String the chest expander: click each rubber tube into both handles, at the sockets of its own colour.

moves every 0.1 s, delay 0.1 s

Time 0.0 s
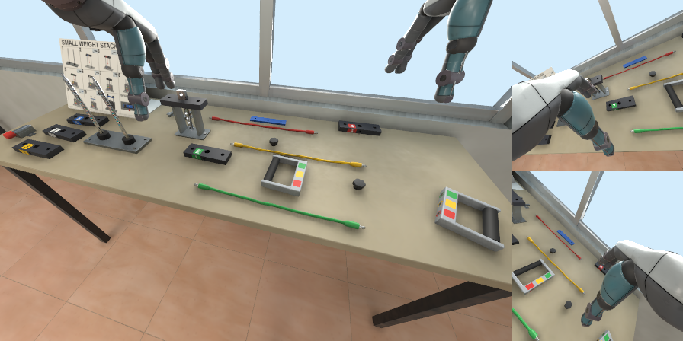C544 R574528343499600500497500600119t521486652i530630654m506630655e661529263 L449538346500600499502499400119t522514652i530370654m506370654e349525280

hold
B499498499
B498493495
B496486489
B493479483
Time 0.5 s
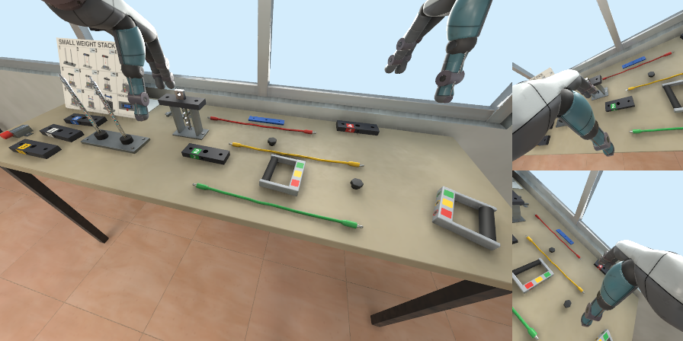C544 R574528343500600500497500600119t521486652i530630654m506630655e660529264 L449538346500600499502499400119t522514652i530370654m506370654e349525280

B491474479
B490469476
B489466474
B488465473
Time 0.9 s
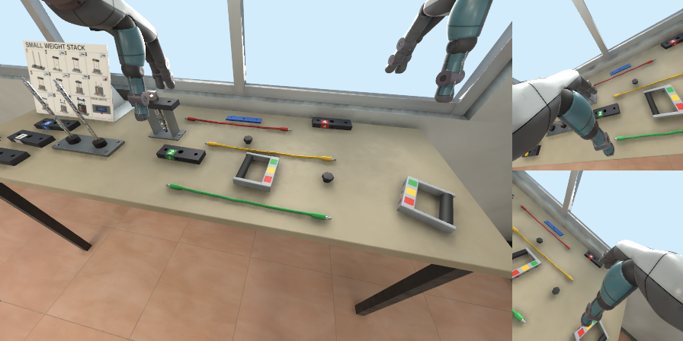C544 R574528343500600500497500600119t521486652i530630654m506630655e658529265 L449538346500600499502499400119t522514652i530370654m506370654e346525279

B488466472
B488467473
B490470476
B491474480
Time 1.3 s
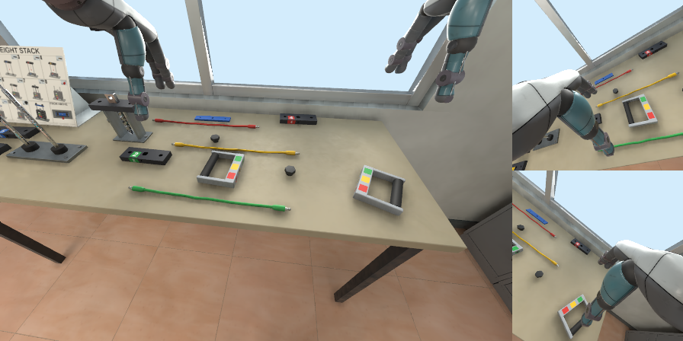C544 R574528343499600500497500600119t521486652i530630654m506630655e660529263 L449538346500600499502499400119t522514652i530370654m506370654e349525280

B493480484
B495486489
B498493494
hold
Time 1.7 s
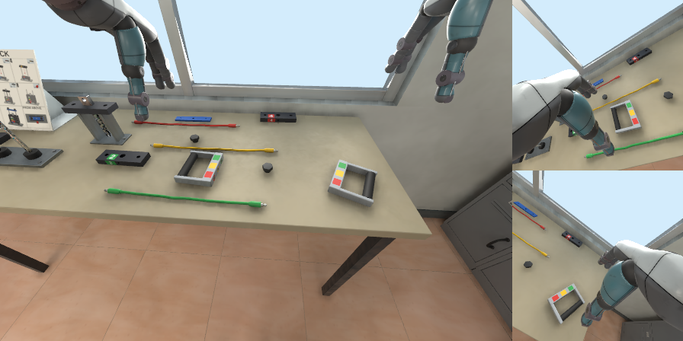C544 R574528343499600500497500600119t521486652i530630654m506630655e659530264 L449538346499600499502499400119t522514652i530370654m506370654e348525280

hold
hold
hold
hold
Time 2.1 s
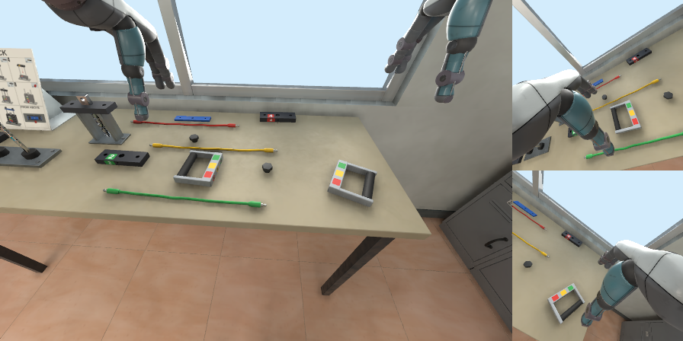C544 R574528343500600500497500600119t521486652i530630654m506630655e661529263 L449538346500600499502499400119t522514652i530370654m506370654e349525280

hold
R499501500
R496502500499500502500
R494503499498499504500
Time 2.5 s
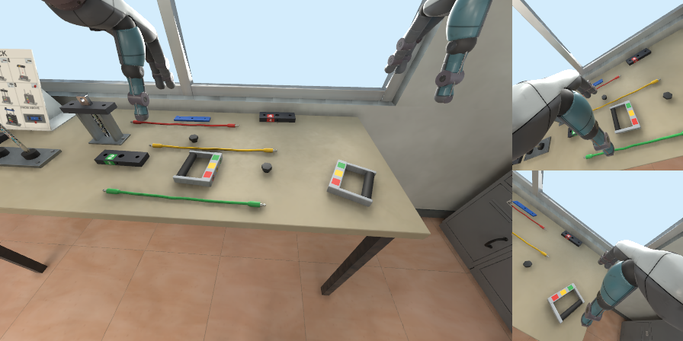C544 R573529343499600500497500600119t521486652i530630654m506630655e661529263 L449538346500600499502499400119t522514652i530370654m506370654e349525280

R492505497498499506500
R489507496497499507500
R486508496496499509500e502502496
R483508495495500511500e502502496
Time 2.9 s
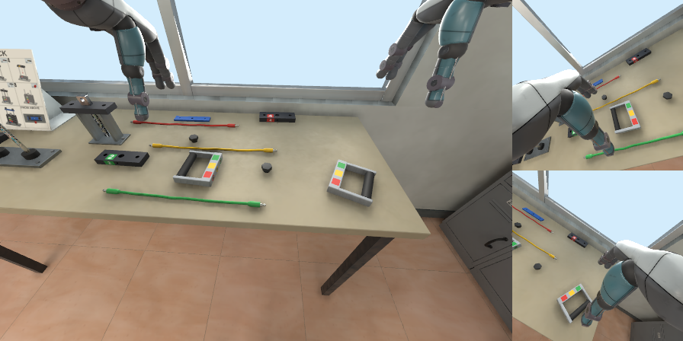C544 R570530342492600497496503600119t521486652i530630654m506630655e661531263 L449538346500600499502499400119t522514652i530370654m506370654e349525280

R481508493494500513500e503503494
R479508492492500515500e504503493
R478508491491500517500e504502491
R476507490490501519500
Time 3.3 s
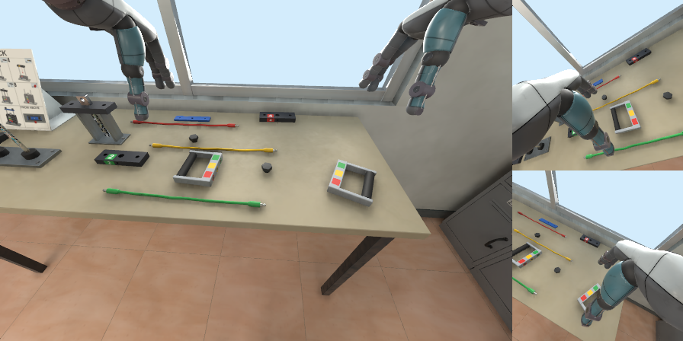C544 R560534339472595487494512599119t521486652i530630654m506630655e662531261 L449538346500600499502499400119t522514652i530370654m506370654e349525280

R474504488488502521500
R473501487486503523500e504506491
R473498488485504524500e505504489
R474494488483505525500e505505489
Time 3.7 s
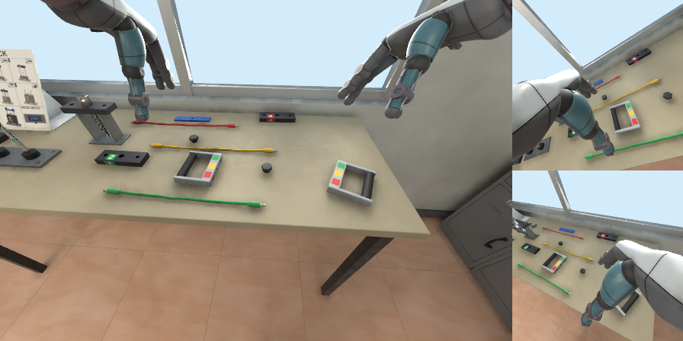C544 R548534333445579473491527596119t521486652i530630654m506630655e663534258 L449538346500600499502499400119t522514652i530370654m506370654e349525280

R475490488481506526500e506505487
R477487490479507527500e504504489
R480483492478508528500e504505488
R483480495476509528500e504504488
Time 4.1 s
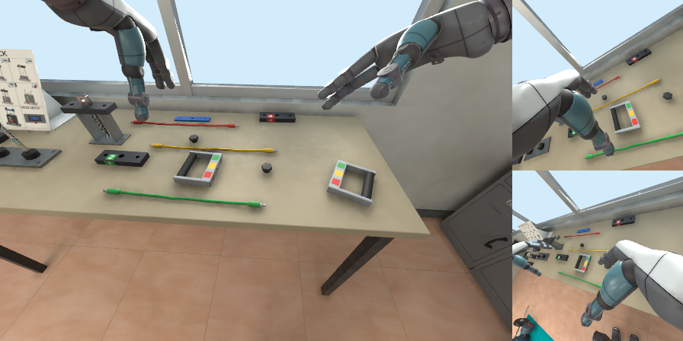C544 R536528328419544462485548587119t521486652i530630654m506630655e665535254 L449538346500600499502499400119t522514652i530370654m506370654e349525280

R486477498474509527500
R490476502472509527500
R494476506471509527500
R498476510470509526500e503502491
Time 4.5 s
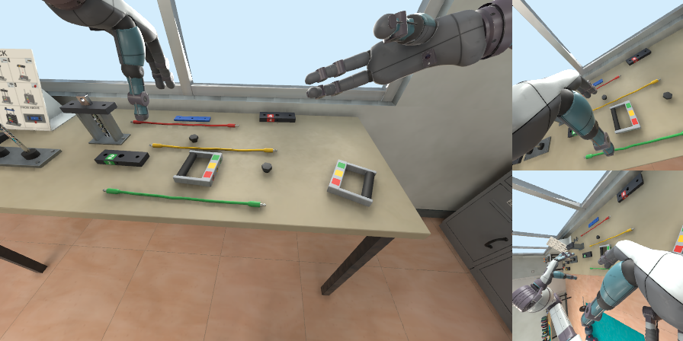C544 R531518328407502464474567570119t521486652i530630654m506630655e666537250 L449538346500600499502499400119t522514652i530370654m506370654e349525280

R501477513469508525500e503500492
R505479517468508525500e502501493
R509484522467509524500e502503493
R513488527466509524500e503503492
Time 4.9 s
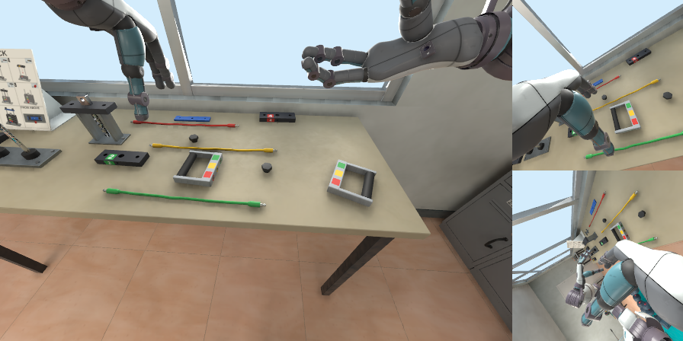C544 R532505335413451489451579537119t521486652i530630654m506630655e667538247 L449538346500600499502499400119t522514652i530370654m506370654e349525280

R516493530465509524500e501502495
R518499532464509523500e502502493
R520507534463509522500e501502495
R522513535463509522500e501502495
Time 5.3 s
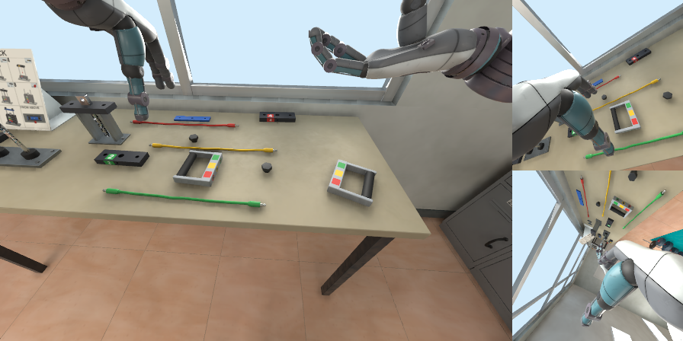C544 R539502348432431525431572510119t521486652i530630654m506630655e667539245 L449538346500600499502499400119t522514652i530370654m506370654e349525280

R523521534462509521500e500503496
R523527532462508520500e502501493
R523534530462508520500e502500494
R522540527462509520500e502501494
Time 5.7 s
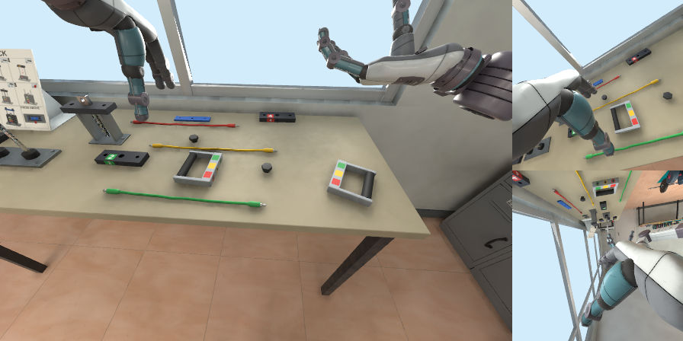C544 R551513366462443573410541485119t521486652i530630654m506630655e668540242 L449538346500600499502499400119t522514652i530370654m506370654e349525280

R521545523462509519500
R521549520462509517500
R523552517462510516500
R524552513463511515500
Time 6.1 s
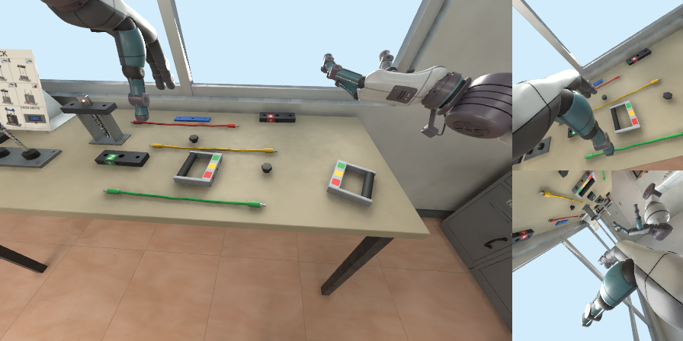C544 R559531376481477596402510483119t521486652i530630654m506630655e668541241 L449538346500600499502499400119t522514652i530370654m506370654e349525280

R525553508463512514500e501503495
R526552504463513512500
R525551500463513510500
R526542496466513508500
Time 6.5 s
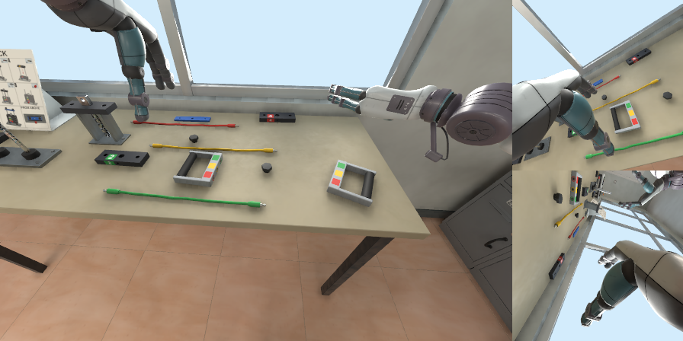C544 R572558379499534594402483505119t521486652i530630654m506630655e669541239 L449538346500600499502499400119t522514652i530370654m506370654e349525280

R523537491469511507500
R521532487471510505500e499503501
R518528485473508504500e499504502
R515524482475507504500e500503500
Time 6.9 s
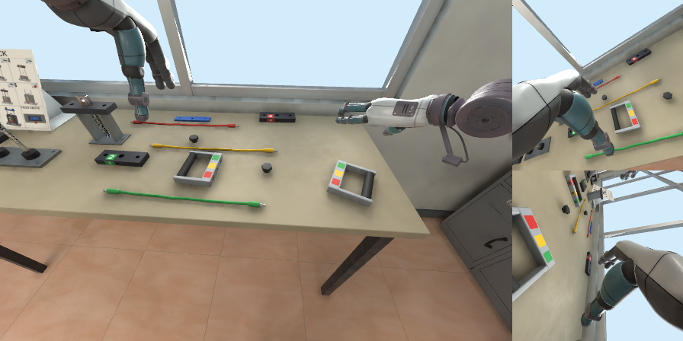C544 R581573375506567574405480526119t521486652i530630654m506630655e669541238 L449538346500600499502499400119t522514652i530370654m506370654e349525280

R514519481476506504500e500502500
R511516479477505504500
R509512478479504503500
R507510479481503503500
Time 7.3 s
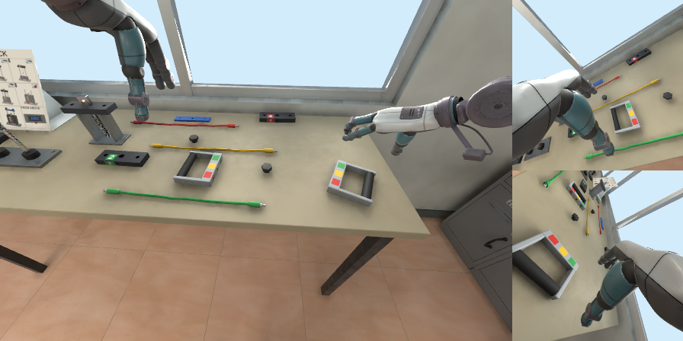C544 R587584364506590542410487541119t521486652i530630654m506630655e669542238 L449538346500600499502499400119t522514652i530370654m506370654e349525280

R506507480483503503500
R505505480484502503500
R504503481486502502500
R503502483487501502500e500503501
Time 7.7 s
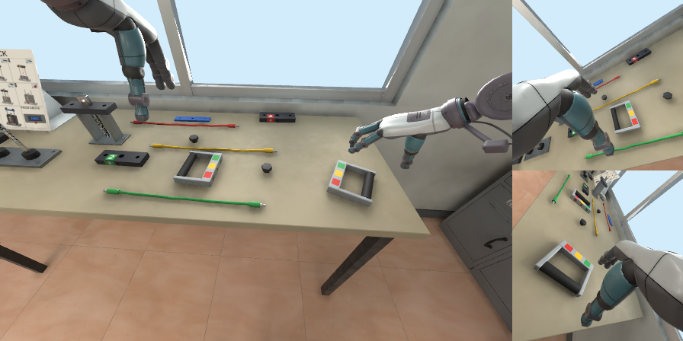C544 R589587354503598519412494546119t521486652i530630654m506630655e669542238 L449538346500600499502499400119t522514652i530370654m506370654e349525280

R502501485489500502500e499506502
R502501488491500502500e499504502
R502500490493501501500
R502500492494501501500
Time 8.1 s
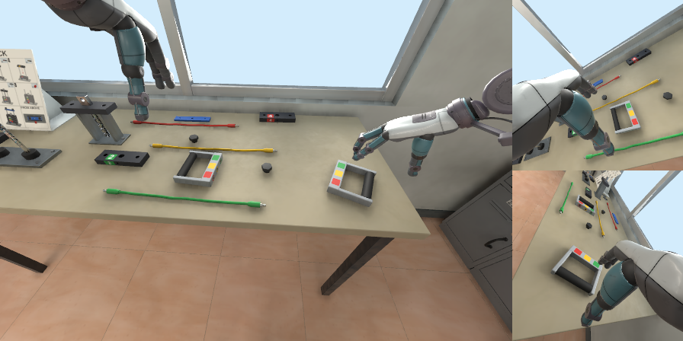C544 R590587348501600507412498547119t521486652i530630654m506630655e669543238 L449538346500600499502499400119t522514652i530370654m506370654e349525280

R501499495496500500500
R500500497
R500500499499500500500
hold
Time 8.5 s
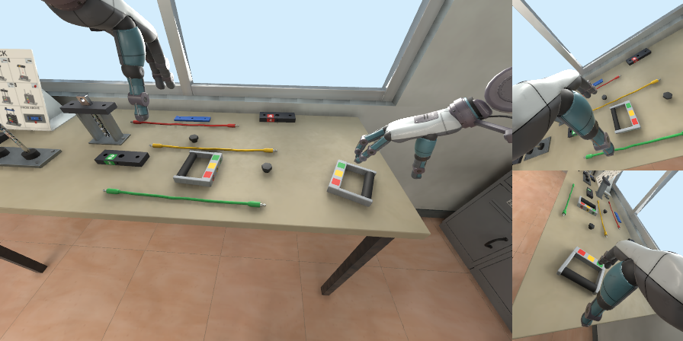C544 R590587345500600501412500548119t521486652i530630654m506630655e669543238 L449538346500600499502499400119t522514652i530370654m506370654e349525280

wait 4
R499500500
hold
hold
L499501501500501500500
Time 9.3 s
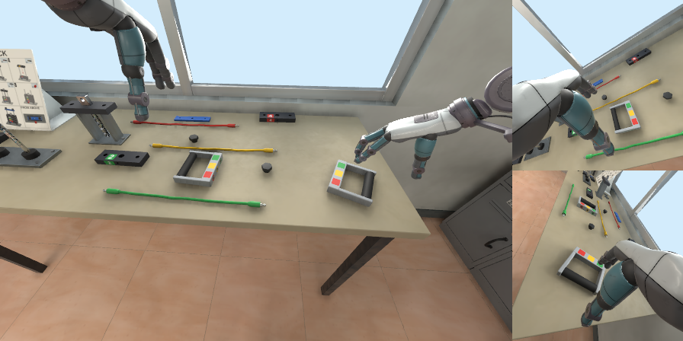C544 R590587345500600500412500548119t521486652i530630654m506630655e669543238 L449538346500600499502499400119t522514652i530370654m506370654e349525280

Rt500503501i500497501m500496500 L496507505500507500500t500497501i500503501m500504500
Rt500507501i500493501m500493500 L493514509500514500500t500493501i500507501m500507500
Rt500510501i500490501m500490500 L492517512500518500500t500490501i500510501m500510500
Rt500511500i500489500m500489500 L493517512500519500500t500489500i500511500m500511500
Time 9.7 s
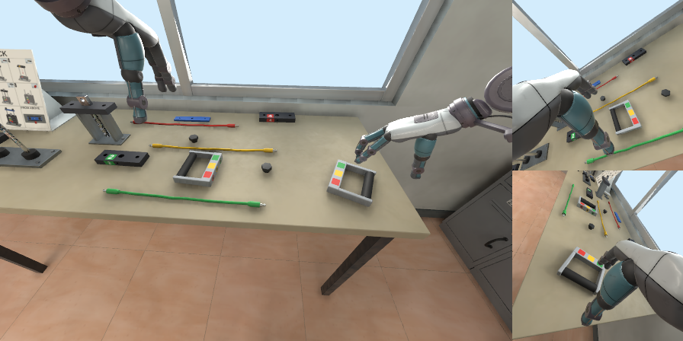C544 R590587345500600500412500548119t521488652i530628654m506628654e669543238 L448540347499600499496499400119t522512652i530372654m506372654e347528278

Rt500510500i500490500m500489500 L494517512500519499500t500490500i500510500m500511500
Rt500510500i500490500m500489500 L495518511501518499500t500490500i500510500m500511500
Rt500511500i500490500m500489500 L494518511501518499500t500489500i500510500m500511500
Rt500512500i500489500m500489500 L494518511500518500500t500488500i500511500m500511500
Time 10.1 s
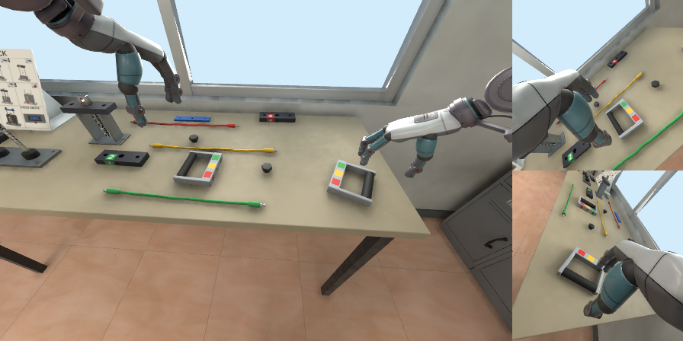C544 R590587345500600500412500548090t522502653i530613655m506613654e669543238 L445548353499600499466499406090t522498653i530387655m506387654e344534273

Rt500512500i500489500m500489500 L494517511500518500500t500488500i500511500m500511500e496507493
Rt500511500i500489500m500488500 L494517511500518499500t500489500i500511500m500512500
Rt500504500i500495500m500494500 L494517510500519499500t500496500i500505500m500506500
Rt500511499i500492499m500496499 L494519510500519500500t500489499i500508499m500504499
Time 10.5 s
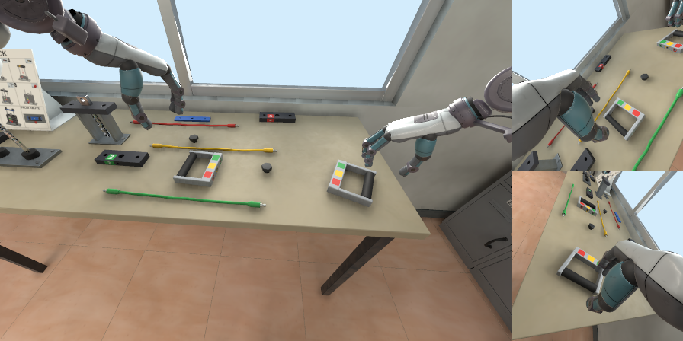C544 R590587345500600500412500548066t522515653i530601655m506601655e669543238 L443554357499600500445499417066t522485653i530399655m506399654e342538270

Rt500498500i500498500m500499500 L495519511500518500500t500502500i500502500m500501500
Rt500501500i500497500m500497500 L495519511500518500500t500499500i500503500m500503500
Rt500499500m500500501 L495518510500518500500t500501500m500500501
Rt501522497i500486498m500494499 L495518509500518500500t501478497i500514498m500506499
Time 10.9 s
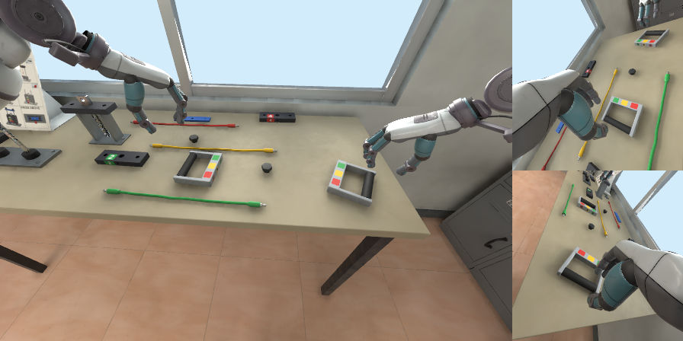C544 R590587345500600500412500548054t522520653i530594655m506595654e669543238 L441563362500600499422499437054t522480653i530406655m506405654e343542271

Rt500501500i500499500m500499500 L495519509500518500500t500499500i500501500m500501500
Rt500503500i500499500m500497500 L495519510500519500500t500497500i500501500m500502500e506507509
Rt499491502i500507501m500501501 L495519509500519500500t499509502i500493501m500498501
Ri500504500m500501500 L496518509500518500500i500496500m500499500
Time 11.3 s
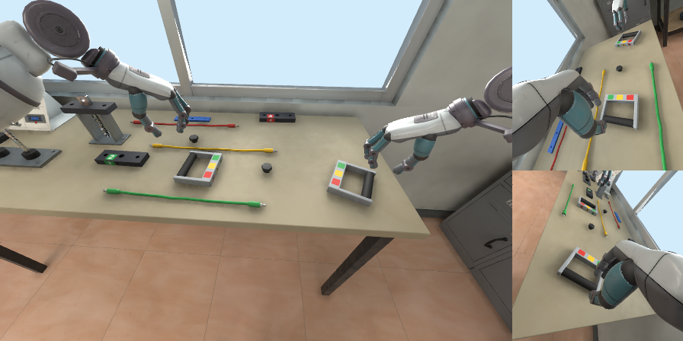C544 R590587345500600500412500548044t522527653i530589654m506592654e669543238 L438571366500600500408500460043t522473653i530411654m506408654e345547274

Rt500497500 L496519508500518501500t500503500
L495519509500518501500
L496520508499518500500
L496520508499518500500
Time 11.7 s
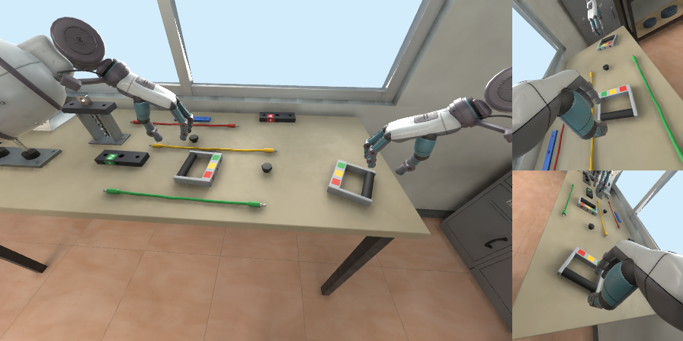C544 R590587345500600500412500548050t521523653i530593654m506593654e669543238 L437579369500600500401500486050t521477653i530407654m506407654e350551280

L497519508500518501500
L497517506500516501500
L498510503500509501500
R500500500
